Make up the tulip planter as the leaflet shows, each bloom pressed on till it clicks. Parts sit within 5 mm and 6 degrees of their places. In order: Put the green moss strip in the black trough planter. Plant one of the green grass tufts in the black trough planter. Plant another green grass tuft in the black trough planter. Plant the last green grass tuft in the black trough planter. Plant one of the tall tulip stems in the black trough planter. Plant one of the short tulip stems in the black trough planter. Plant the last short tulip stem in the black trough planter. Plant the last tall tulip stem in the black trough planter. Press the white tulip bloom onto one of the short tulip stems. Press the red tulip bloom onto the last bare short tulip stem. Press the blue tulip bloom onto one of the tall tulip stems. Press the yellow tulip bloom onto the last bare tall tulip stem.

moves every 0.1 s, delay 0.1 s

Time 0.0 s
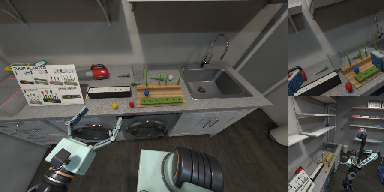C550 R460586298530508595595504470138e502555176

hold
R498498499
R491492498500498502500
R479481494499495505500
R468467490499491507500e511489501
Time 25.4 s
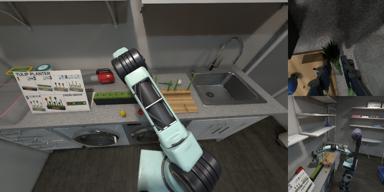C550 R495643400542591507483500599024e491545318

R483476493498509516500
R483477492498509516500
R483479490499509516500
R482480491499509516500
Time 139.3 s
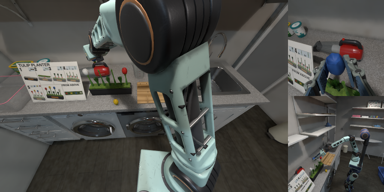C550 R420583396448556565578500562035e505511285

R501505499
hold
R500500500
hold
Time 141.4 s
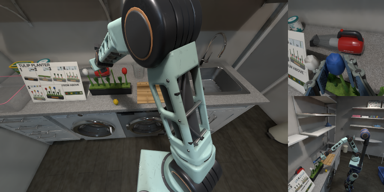C550 R420597396448555565578500562035e505514292

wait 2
R500504500
R500500500
R500496500
R500492500
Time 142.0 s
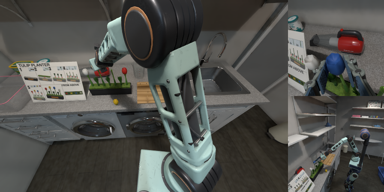C550 R420596396448556565578500562035e505514291

R500492500
hold
hold
hold
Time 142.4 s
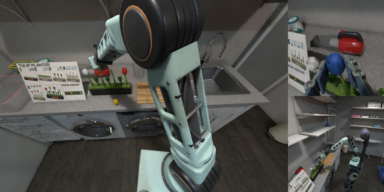C550 R420594396448556565578500562035e505513290

R500502500
R500505499
R500506499
R500505500
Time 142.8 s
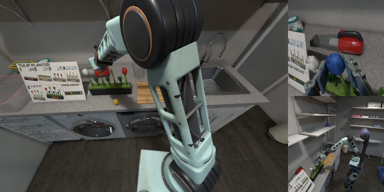C550 R420596395448556565578500562035e505513291

R500503500
R500501500500500500514
R500501500500500500503
hold
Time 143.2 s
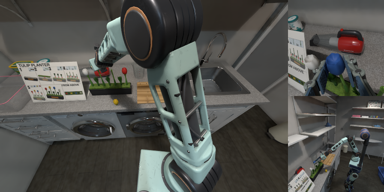C550 R420597396448556565578500562041e505514292

R500500500
R500499500500500500510
hold
hold
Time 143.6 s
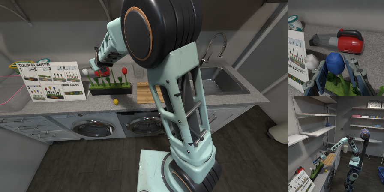C550 R420597396448556565578500562047e505514292

hold
hold
hold
R506494492
R513487484
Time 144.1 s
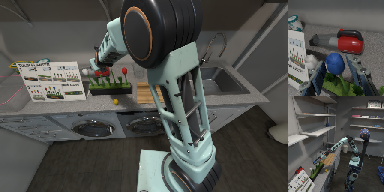C550 R422595393448556565578500562048e507513290

R519482477
R521483476500499500510
R520492477500497500500
R520503480499496500500
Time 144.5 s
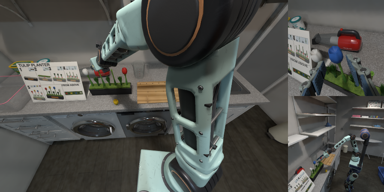C550 R431590383446555564577500564058e517506282

R518510483499495499500
R515514486500494499500
R513519488500494500500
R513521489499494500500
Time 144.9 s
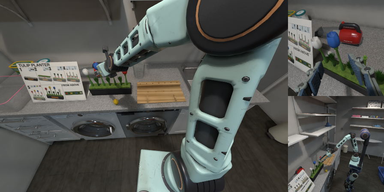C550 R437596377443556560572499570058e529506286

R513522489499493500500
R516532486500491500500
R522543483500488500500e551527544
R524547483499487501500e557537547
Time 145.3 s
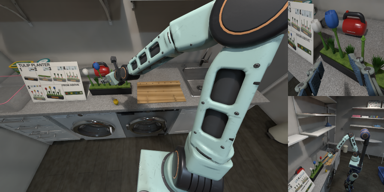C550 R444610371435556552562499578058e546513299

R524546483499487501500
R521547482500486500500
R520547483500487500500
R519547485499488500500
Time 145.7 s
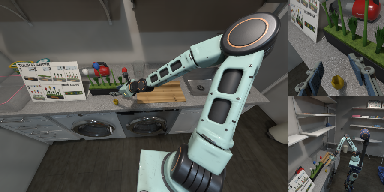C550 R454630363426556538545499589058e567532314

R516543487499489500500
R511533491499492500500
R507521495500495500500
R503511497500497499500
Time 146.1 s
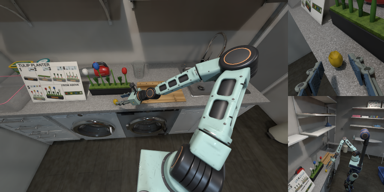C550 R459644359422555528534500594058e580550320

hold
hold
hold
R493505503
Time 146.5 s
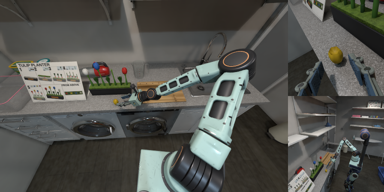C550 R459645359422556527533500594058e580550321

R486510505
R482513506
R484512506
R487509505e483503510
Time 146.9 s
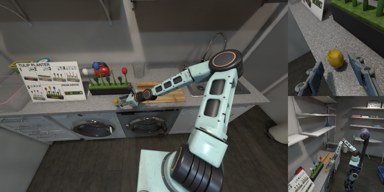C550 R452651362422556527533500594058e573554327

R489508503
R490507503
R492506503
hold
